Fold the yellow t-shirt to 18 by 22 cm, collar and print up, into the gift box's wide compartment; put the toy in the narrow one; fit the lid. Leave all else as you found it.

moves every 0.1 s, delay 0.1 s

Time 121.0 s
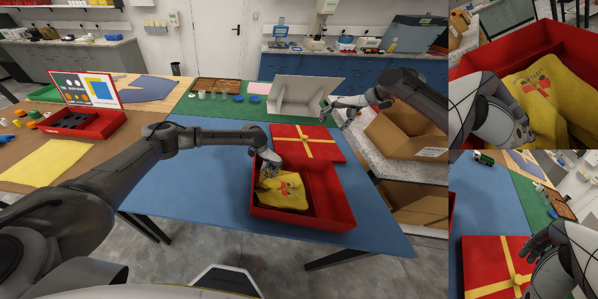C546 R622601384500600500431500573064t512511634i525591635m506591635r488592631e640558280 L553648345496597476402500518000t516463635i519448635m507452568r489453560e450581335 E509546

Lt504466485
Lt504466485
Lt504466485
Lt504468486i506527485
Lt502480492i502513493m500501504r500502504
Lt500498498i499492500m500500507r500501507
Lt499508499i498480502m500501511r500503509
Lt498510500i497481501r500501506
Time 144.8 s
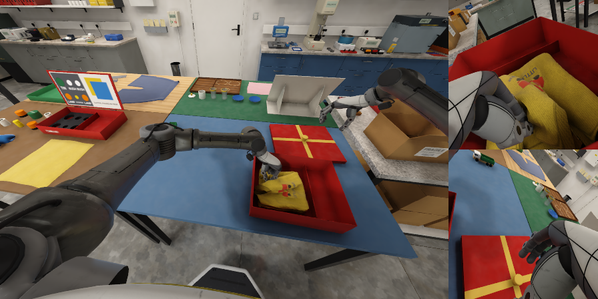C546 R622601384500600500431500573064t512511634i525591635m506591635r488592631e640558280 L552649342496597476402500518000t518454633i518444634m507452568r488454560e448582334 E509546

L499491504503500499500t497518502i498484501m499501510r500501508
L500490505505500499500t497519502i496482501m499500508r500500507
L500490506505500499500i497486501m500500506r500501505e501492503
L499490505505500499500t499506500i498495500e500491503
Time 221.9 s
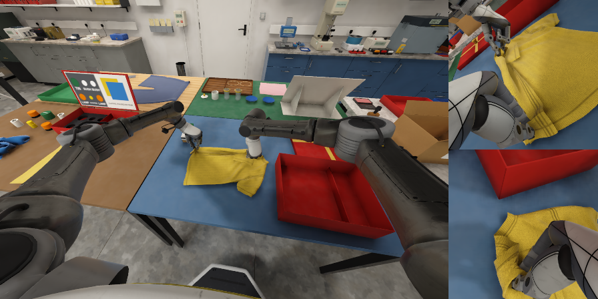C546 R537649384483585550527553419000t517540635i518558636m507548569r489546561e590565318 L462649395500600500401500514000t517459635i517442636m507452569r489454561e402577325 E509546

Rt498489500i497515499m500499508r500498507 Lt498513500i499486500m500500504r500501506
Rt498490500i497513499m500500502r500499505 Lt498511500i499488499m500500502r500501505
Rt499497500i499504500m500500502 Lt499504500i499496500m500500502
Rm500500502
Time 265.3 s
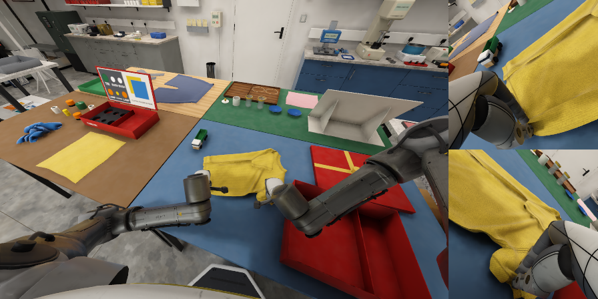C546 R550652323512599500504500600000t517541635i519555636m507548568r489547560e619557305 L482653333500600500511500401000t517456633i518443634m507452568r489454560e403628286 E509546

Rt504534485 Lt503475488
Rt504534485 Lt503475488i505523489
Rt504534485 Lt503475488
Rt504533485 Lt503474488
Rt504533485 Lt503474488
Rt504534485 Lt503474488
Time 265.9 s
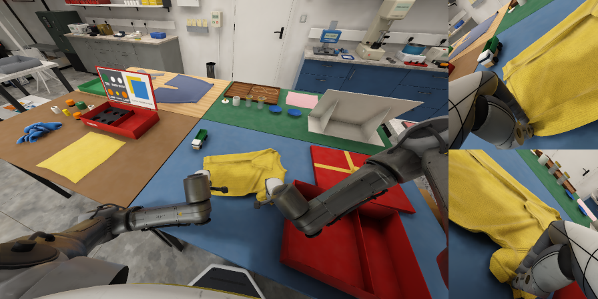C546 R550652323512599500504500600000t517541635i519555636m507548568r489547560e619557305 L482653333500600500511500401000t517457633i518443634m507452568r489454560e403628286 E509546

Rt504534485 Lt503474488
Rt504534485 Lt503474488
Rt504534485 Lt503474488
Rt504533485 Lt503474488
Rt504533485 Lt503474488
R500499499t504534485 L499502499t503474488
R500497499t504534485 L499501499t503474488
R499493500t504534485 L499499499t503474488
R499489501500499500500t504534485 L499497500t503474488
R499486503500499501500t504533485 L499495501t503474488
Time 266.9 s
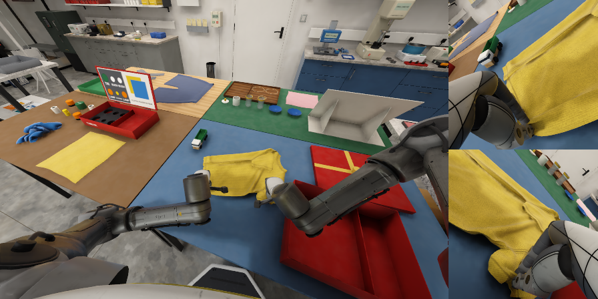C546 R550650323512599500503500600000t517541635i519555636m507548568r489547560e619555304 L482652333500600499511499401000t517457633i518443634m507452568r489454560e403628286 E509546

R499483505500499501500t504533485 L500493501t503474488
R500481506500498501500t504533485e502480499 L500492501t503474488i505523488e502499503
R499481508500498501500t504534485 L499492502t503474488e501497505
R499480511500498501500t504534485 L499491504t503474488e501496507
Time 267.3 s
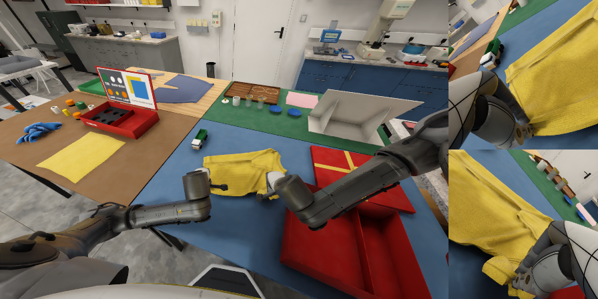C546 R550642326510599500501500600000t517541635i519555636m507548568r489547560e621547303 L482649334500600499511499401000t517457633i518443634m507452568r489454560e404627288 E509546

R498479515500497502500t504533485 L499491505t503474488e502496507
R498479518500496503500t504533485 L500491506t503474488e502496507
R498481520500496503500t504533485 L499492506501500500500t503474488e502496507
R498485521500496503500t504533485 L499493507t503474488
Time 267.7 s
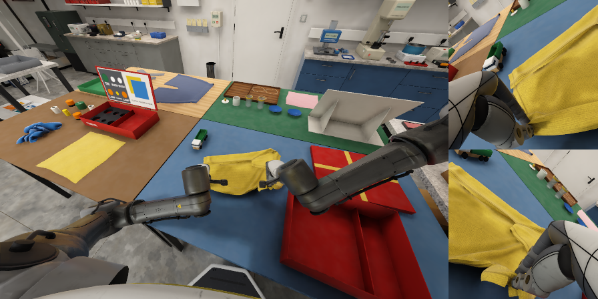C546 R549635333507600500496500600000t517541635i519555636m507548568r489547560e622540301 L482646336500600500511500401000t517457633i518443634m507452568r489454560e404626290 E509546

R498488523500496503500t504533485 L499493508t503474488
R498491523500496504500t504533485 L499494508t503474488
R498493524500496504500t504533485 L498496508t503474488
R498496524501495503500t504533485e498494501 L498497508t503474488
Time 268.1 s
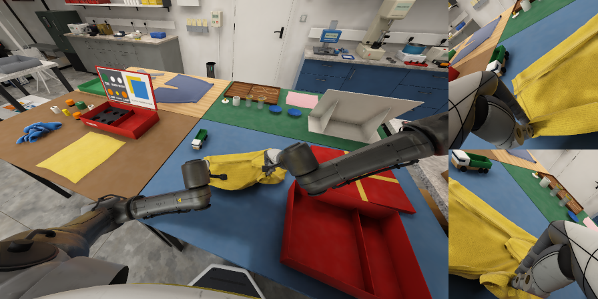C546 R548630343502600499490501600000t517541635i519555636m507548568r489547560e624534299 L481644340500600500511500401000t517457633i518443634m507452568r489454560e404624292 E509546

R497500523501495502500t504533485e495498504 L499499508t503474488
R497504523500496501500t504533485 L499501508t503474488
R498507522500496500500t504533485 L498502508t503474488
R498509521501495500500t504533485 L499503508t503474488
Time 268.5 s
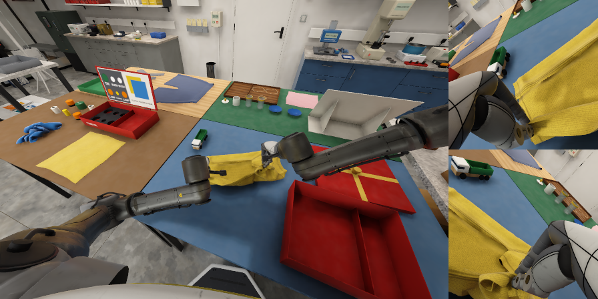C546 R547632355500600499482501598000t517541635i519555636m507548568r489547560e621533301 L481644345500600500511500401000t517457633i518443634m507452568r489454560e404623294 E509546

R497511519501496500500t504533485 L499504507t503474488
R498512517501497500500t504533485 L499504506t503474488
R498512515501498501500t504533485e493510507 L499504505t503474488
R498511513501498501500t504533485 L499505504t503474488
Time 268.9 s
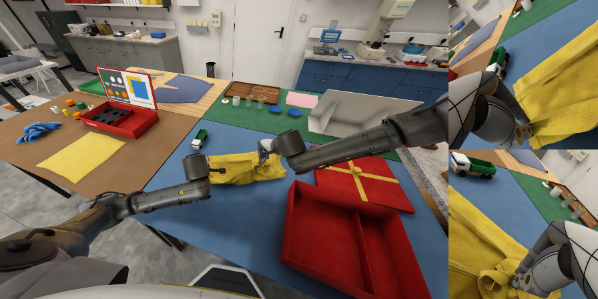C546 R546636363501600500477500597000t517541635i519555636m507548568r489547560e619537304 L480646347500600500511500401000t517457633i518443634m507452568r489454560e404623294 E509546

R499511510500498500500t504533485 L499505503t503474488
R500509508t504533485 L500504502t503474488
R499507505501499500500t504533485 L500502501t503474488
R499505502t504533485 L500501500t503474488
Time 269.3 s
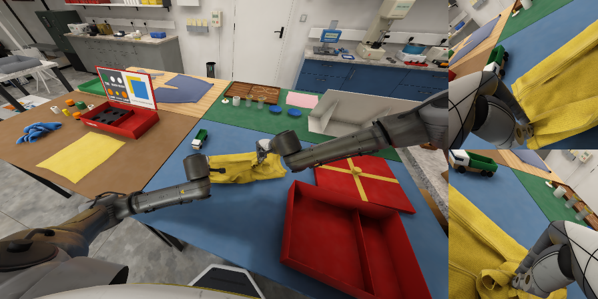C546 R545641367500600499475501597000t517541635i519555636m507548568r489547560e616540306 L480648349500600500511500401000t517457633i518443634m507452568r489454560e403623293 E509546

Rt504533485 Lt503474488
Rt504533485 Lt503474488
Rt504533485 Lt503474488
Rt504533485 Lt503474488
R500500501t504533485 L500500500t503474488
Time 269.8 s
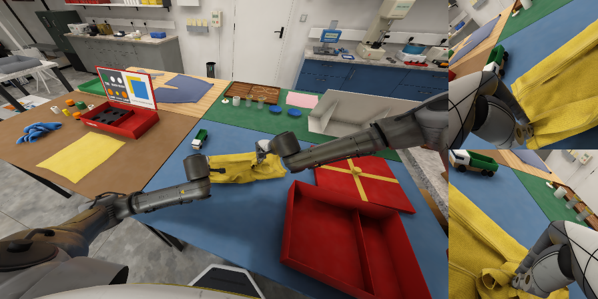C546 R545642368500600500475500597000t517541635i519555636m507548568r489547560e616542306 L480648349500600500511500401000t517457633i518443634m507452568r489454560e403623293 E509546

R500501503500499500500t504533485 L499500501t503474488
R501502505t504533485 L499500502t503474488
R501503507500499500500t504533485 L499501503t503474488
R501505508500498501500t504533485 L499501503t503474488
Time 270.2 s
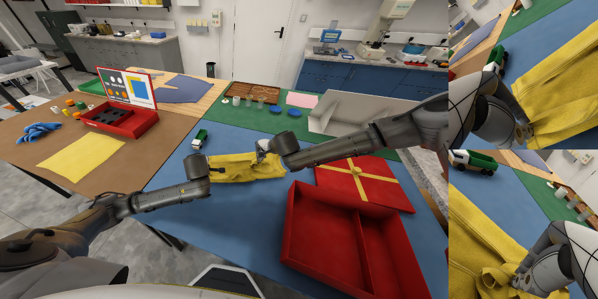C546 R545643370500600500474500596000t517541635i519555636m507548568r489547560e615542307 L480649350500600500511500401000t517457633i518443634m507452568r489454560e403623293 E509546

R501506507t504533485 L499502503t503474488
R501506507t504533485 L499502502t503474488
R501507506t504533485 L498502502t503474488
R501507505t504533485 L499502502t503474488
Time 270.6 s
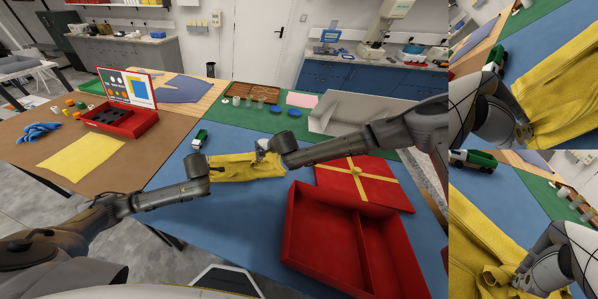C546 R546646374500600500472500596000t517541635i519555636m507548568r489547560e614545308 L479650352500600500511500401000t517457633i518443634m507452568r489454560e403622293 E509546

R500506503t504533485 L499502501t503474488
R500503502t504533485 L500501500t503474488
R500501500t504533485 Lt503474488
Rt504533485 Lt503474488
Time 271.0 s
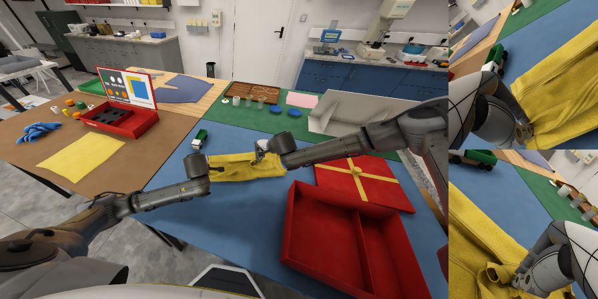C546 R546649375499600500472500596000t517541635i519555636m507548568r489547560e613548308 L479651353500600500511500401000t517457633i518443634m507452568r489454560e403622293 E509546

Rt504533485 Lt503474488
Rt504533485 Lt503474488
Rt504533485 Lt503474488
Rt504533485 Lt503474488
Rt504533485 Lt503474488
Rt503526489i504476489m500500502r500499501 Lt502480492i504517492m500500502r500500501
Rt500507496i499499499m500499506r500498505 Lt499497498i500501498m500500504r500501506
Rt498491499i498513500m500498509r500497510 Lt498511501i499487501m500500507r500503508
Rt498488499i498515500m500500507 Lt497515501i498485502m500501509r500501506
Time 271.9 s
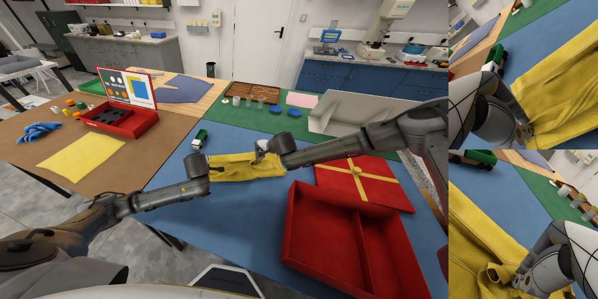C546 R546649375499600500472500596000t517540634i518558636m507547574r489544566e613548308 L479651353500600500511500401000t517458633i518440633m507452572r489455566e403622293 E509546

Rt497486500i498519499m500500507r500499506 Lt497516501i498485502m500501507r500501506
Rt499493500i499510500m500500502 Lt498512501i499494501m500501504
Ri500503500m500500502 Lt499508500m500500502
Li500501500
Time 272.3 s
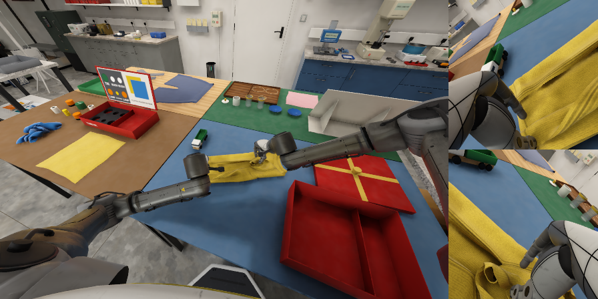C546 R546649375499600500472500596016t515528634i516574635m507547579r489543571e613548308 L479651353500600500511500401018t515474634i516427636m507453579r489457571e403622293 E509546

Rt500501500 Lt500502500
Lt499502500
Lt501494500i501506499r500500499
Lt501489499i501510498m500500497r500500497
Lt501485497i502513496
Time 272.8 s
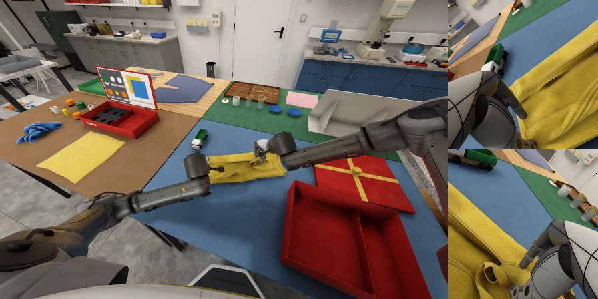C546 R546649375499600500472500596015t515529634i516573635m507547580r489543572e613548308 L479651353500600500511500401019t514476634i516428635m507453580r489456572e403622293 E509546

Lt500500501i499495501m500500501r500500501
hold
hold
hold
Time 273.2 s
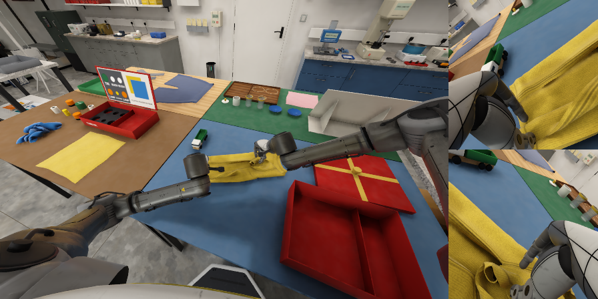C546 R546649375499600500472500596015t515529634i516573635m507547580r489543572e613548308 L479651353500600500511500401013t515470634i516429635m507453580r489457571e403622293 E509546

Lt500502500
hold
R499499502 L499500502
R499499505 L499499505e500496506
R498499508 L499499508500499500500e501495508
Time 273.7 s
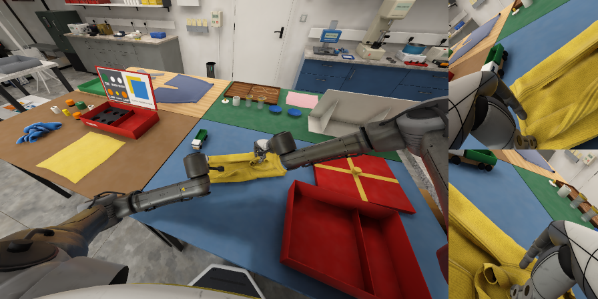C546 R546649376499600500472500596015t515529634i516573635m507547580r489543572e613548309 L479651353500600500511500401016t515472634i516428636m507453580r489456571e403622293 E509546

R497499511 L498499511
R497498515501500499500e485496509 L498498514500500500500
R497497517e482495510 L498497516
R498494515500499500500e487496507 L498496516
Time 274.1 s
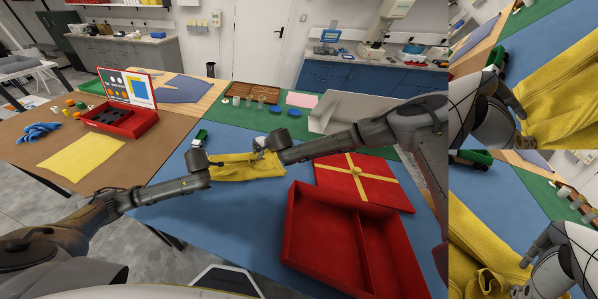C546 R544649383500600500472500596015t515529634i516573635m507547580r489543572e607546312 L478651360500600500512500401016t515472634i516428636m507453580r489456571e403619297 E509546

R500491511500498500500 L498494513500501500500
R502489507501496500500 L500492508500503500500t500499500
R502489502500494500500 L502491503501505500500
R503487501500494500500 L502489501501506500500
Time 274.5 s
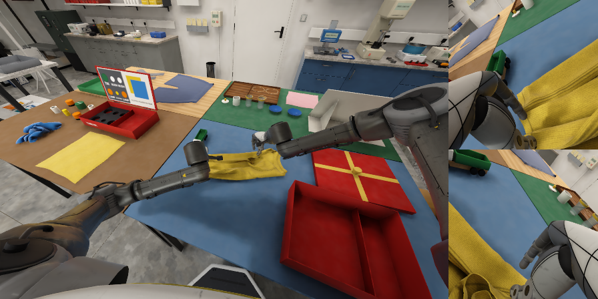C546 R545646386500600500468500595015t515529634i516573635m507547580r489543572e606544312 L478648364500600499509499400016t515472634i516428636m507453580r489456571e403617299 E509546

R503486501500494500500 L502487501500506500500
R503486500500493500500 L501485501500506500500
R503484499500493500500 L501484501500506500500
R503482498500494500500 L502482500500506500500
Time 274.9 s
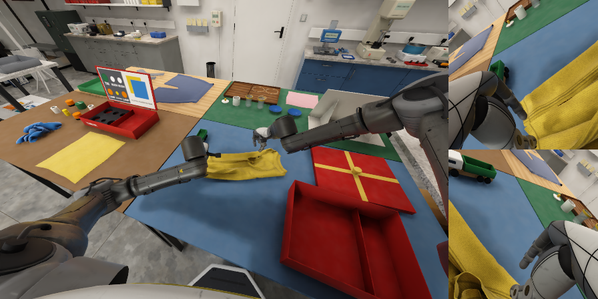C546 R546640387500600500458500591015t515529634i516573635m507547580r489543572e606538312 L478643365499600500500500400015t515472635i516428636m507453580r489456571e401614301 E509546

R504481497500494500500 L501480500500507500500
R505482497500494500500 L501481499500506500500
R505483496500495500500 L501482499500505499500
R504486496500496500500 L501485499500504500500
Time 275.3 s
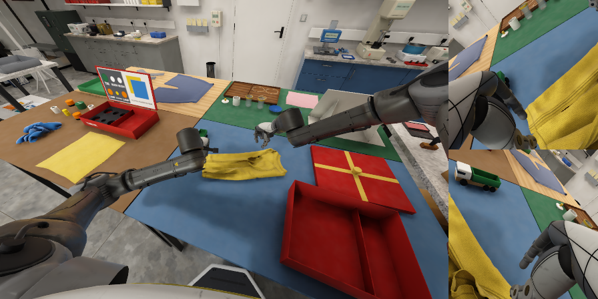C546 R548632387500600500450500587015t515529634i516573635m507547580r489543572e606530310 L479635365499600500490500400015t515472634i516428636m507453580r489456571e399610304 E509546

R503489497500497500500 L501488499500503500500e498491506
R503494498 L500493499
R501497499
hold
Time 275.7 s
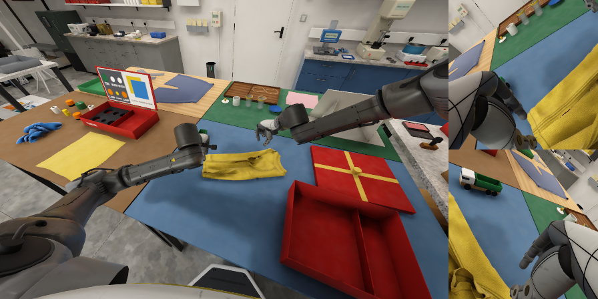C546 R549629386500600501447500585015t515529634i516573635m507547580r489543572e607525309 L479631365500600500486500401015t515472635i516428636m507453580r489456571e398607306 E509546

hold
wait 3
R501499498 L501499498
hold
hold
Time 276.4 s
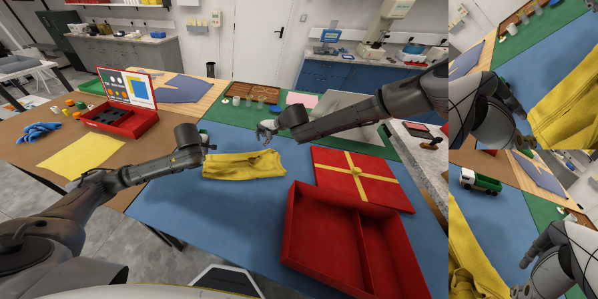C546 R549628386500600500447500585015t515529634i516573635m507547580r489543572e607525309 L479631365500600500487500401015t515472634i516428636m507453580r489456571e398607306 E509546

hold
R501500499500498500500t500496500i500503500 L504498499500502500500t500501500i500498500
R503500499500496500500 L508498498500504500500t499505500i500495500
R504499500501495499500i500503500 L512498497501505501500
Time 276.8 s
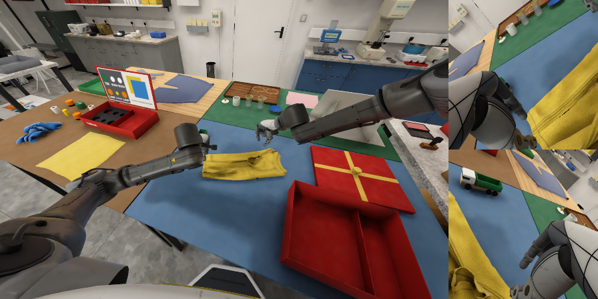C546 R549629386500600500446500584016t515528634i517573635m507547580r489543572e607525309 L480631365500600500485500401015t515472635i516427636m507453580r489456571e398607306 E509546

R504499500501494499500 L514498496501506501500
R505499499501493500500 L517498496501508501500
R507499500501492500500 L521498496501510501500
R508500500501491499500 L525497495501511501500
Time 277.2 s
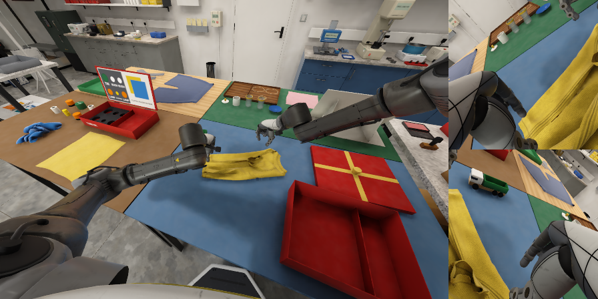C546 R551629386501600502439499579021t514525634i517576635m507547580r489543572e606524309 L486631364498600501476501403022t514476635i516423636m507453580r489456571e401607308 E509546

R507500500501490499500 L526498495500512501500
R508499501501489499500 L528498495501513501500
R508499500501488498500 L529498494501514501500
R507500500502488498500 L530498494501514501500
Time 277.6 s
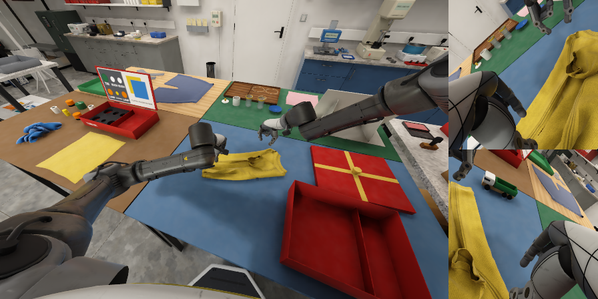C546 R554629387502600504427499568021t514525634i517576635m507547580r489543572e605523309 L498630362496600503459501409023t514477635i516423636m507453580r489456571e408606313 E509546

R507501500501489499500 L530498494501513501500e518493513
R508501500501489499500 L531498495501513501500
R508500500501489499500 L531499495501514501500
R507501500501489499500e500512503 L530499495501514501500
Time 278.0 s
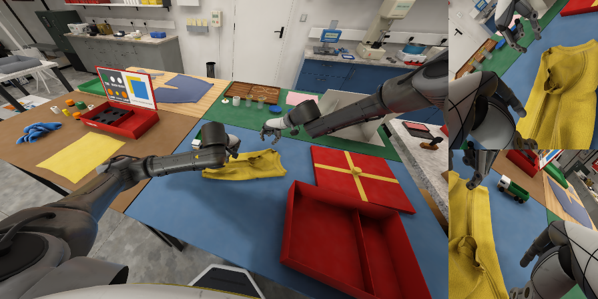C546 R558629388504600506416500554021t514525634i517576635m507547580r489543572e604523310 L511630361494600505441500420023t514477635i516423636m507453580r489456571e415604318 E509546

R507501500502488499500e503516503 L530499494501513501500
R508501499501488499500e503515502 L532498494502513501500
R507501499501489500500e504517502 L533499494502513501500
R507502500501489500500e503518502 L535501494502513500500
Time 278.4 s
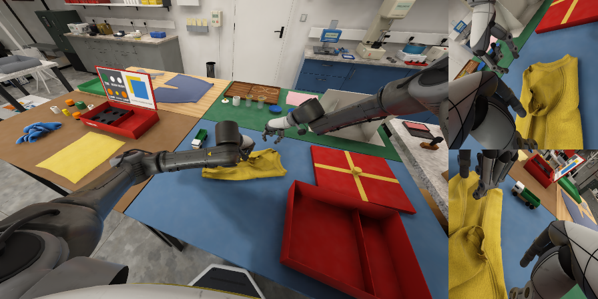C546 R561630388504600509408500538021t514525634i517576635m507547580r489543572e605527310 L525630359493599508425500434023t514477635i516423636m507453580r489456571e425601323 E509546

R507503500501488500500e502521503 L537502494502514500500
R507504500501488500500e502523503 L538503494502514500500
R507505499501489500500e501522503 L539504494502513500500
R507506499501489500500e501524502 L539506494502513500500
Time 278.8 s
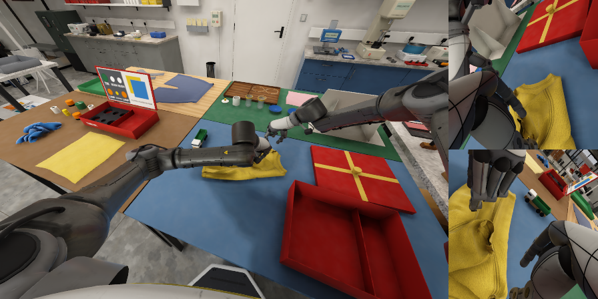C546 R564632389502599512402500521021t514525634i517576635m507547580r489543572e608534310 L541631357493599512413500451023t514477635i516423636m507453580r489456571e437599326 E509546

R506507499501488500500e498526504 L537507494502513500500
R505508499501489500500e497527504 L534508495502513500500
R504509499501489500500e494527505 L531509495502513500500
R504511499501489499500e492526506 L526510496502513500500
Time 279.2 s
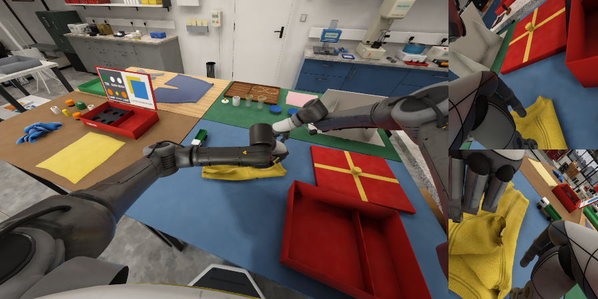C546 R567635389500599514400499502021t514525634i517576635m507547580r489543572e608545311 L560635355495599516404500472023t514477635i516423636m507453580r489456571e453595328 E509546

R502510499501490499500 L521510498502512499500
R500513499500493500500 L514513499502509499500
R500515499500496500500e491527503 L509515500501506499500
R499517499e493527500 L506518500
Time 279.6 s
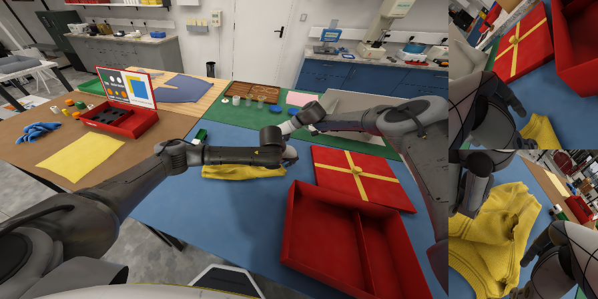C546 R569640389498599514401500489021t514525634i517576635m507547580r489543572e606551312 L568639354497598519401500486023t514477635i516423636m507453580r489456571e458594328 E509546

R500518498 L504520499
R499516498 L502518499
R499512499 L501513499
R499505499 L500507499
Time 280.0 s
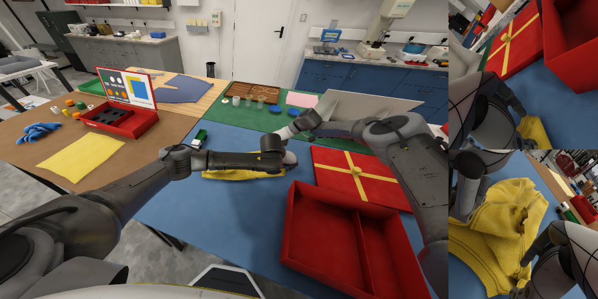C546 R569649389498599514401500487021t514525634i517576635m507547580r489543572e604561312 L571648355498598519401500489023t514477635i516423636m507453580r489456571e461598325 E509546

hold
hold
hold
hold
hold
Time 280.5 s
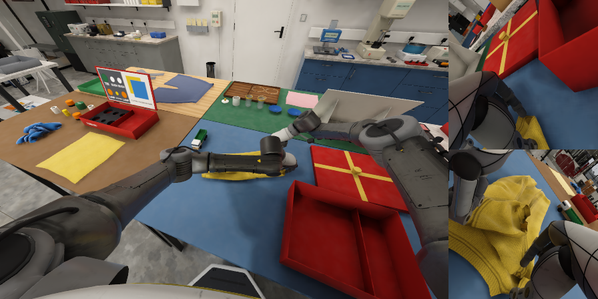C546 R569650389498599514401500488021t514525634i517576635m507547580r489543572e604562312 L571650355498598519401500489023t514477635i516423636m507453580r489456571e461599325 E509546

R498499498 L498499500
L497499500
R498498499
hold
hold
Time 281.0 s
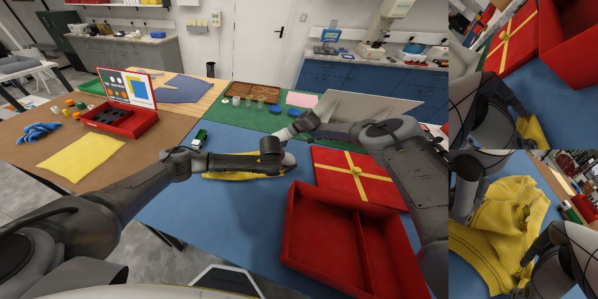C546 R569650389498599514401500488021t514525634i517576635m507547580r489543572e604562312 L571650355498598519401500488023t514477635i516423636m507453580r489456571e461599325 E509546

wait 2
R498500497 L499500499
R496502495 L498503499
R496502495 L497505499
L497504500
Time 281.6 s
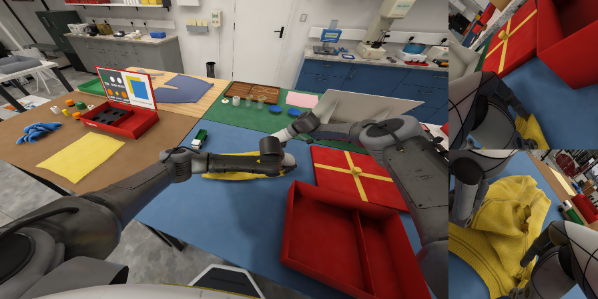C546 R568651389498599514401500488021t514525634i517576635m507547580r489543572e604562312 L571652355498598519401500489023t514477635i516423636m507453580r489456571e461600325 E509546

R499500498 L498503500
R499501499 L499504500
L499504500
R499502500
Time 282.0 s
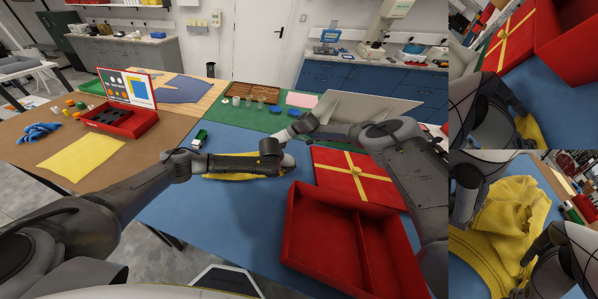C546 R568652389498599515401500488021t514525634i517576635m507547580r489543572e604563312 L571653355498598520401500489023t514476634i516423636m507453580r489456571e461600325 E509546

L498503500500500500500
Ri499500500
hold
Ri499501500
R499501499 Lt500500499
hold
Ri500501501
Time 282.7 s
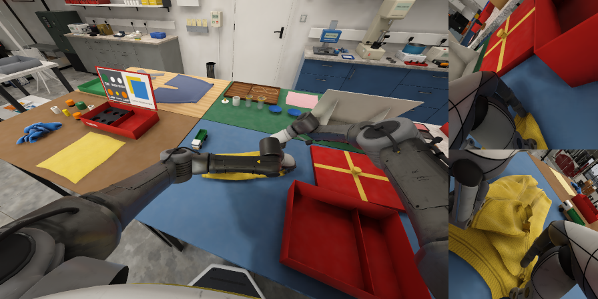C546 R568652389498599514401499488020t514525634i516576635m507547580r489543572e603564313 L571653355497598520401500488022t514476634i516423636m507453580r489456571e461600325 E509546

hold
Lt500500501
Rt500503500i500498500 Lt500499501i500504500
R498501498t501504500i500494500 L497502500t501497501i500506500
R497501498t501504500 L496503500t501496501i500506500
R497501499t500504500i500494500 L496503500t501496500i500506500
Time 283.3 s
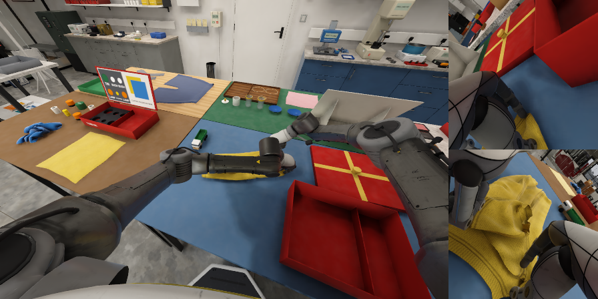C546 R567652389497599514401499488017t515527634i516574636m507547580r489543572e603564313 L570653355498598520401500489020t514475634i516426636m507453580r489456571e461600325 E509546

R497501499i501493500 L496503500t501496500i500506500
R498501499t501503501i501494500 L496503499t501495500i501507500
R498501499t501503500i501493499 L496502499i501507499
R498502499t501504500i501493499 L497503499t501496500i501507499
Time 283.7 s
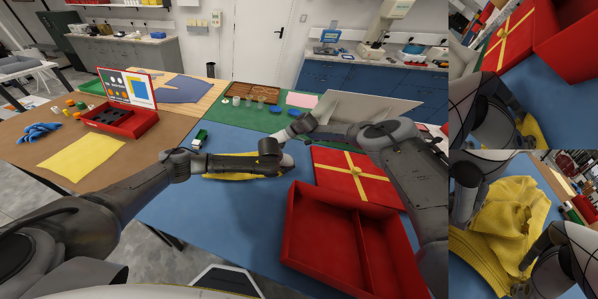C546 R566652389497599514401499488010t515531634i517568636m507547580r489543572e603563313 L569652355498598520401500488012t515471634i517432636m507453580r489456571e460600325 E509546

R498501498t501505500i501494500 L497503499t501496500i501506500
R498501498i501495500 L497503499t501496500i500505500
R498501498t501505500i501495500 L497503499t500496500i500506500
R497501498t501505500i501494500 L496503499t501495500i501507499
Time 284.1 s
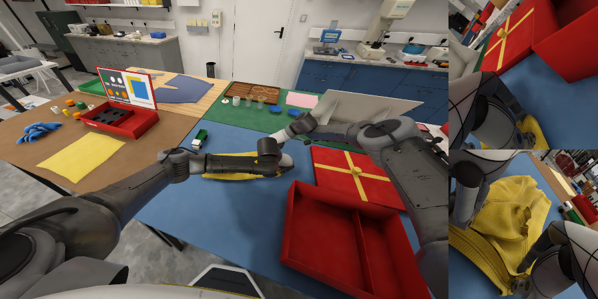C546 R566652389498599515401499488003t516535635i517562636m507547580r489543572e603563313 L568652355498598520401500489005t516467634i517439636m507453580r489456571e459600325 E509546

R497501499t501506500i501494500 L496503499t501495500i501507499
R497502498t501506500i501493499 L496503499t501495500i501507498
Rt501508499i500493498 Lt501494500
R499501498t501510497i501491497r500500499 Lt501494500i500502500
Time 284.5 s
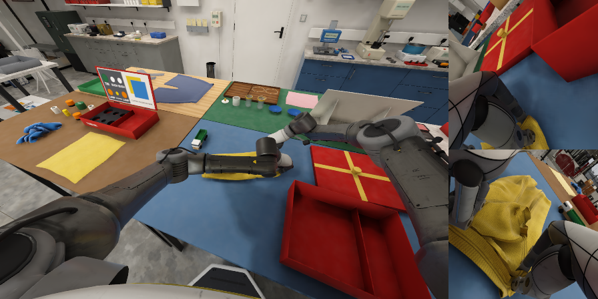C546 R564652389498599515401500488000t516537636i518557636m507547580r489543572e603563313 L567652355498598520401500489000t516464635i518442636m507453580r489456571e458600325 E509546

R499501499t503521492i504480492m500500497r500500497 L498503499t501493498i501507498
Rt504531486i506470485 Lt502482493i504520492m500500497r500500497
Rt504533485i506468483m500500496r500500497 Lt503471488i506531486
Rt504533485m500500497r500500497 Lt504469486i507533483m500500496r500500497
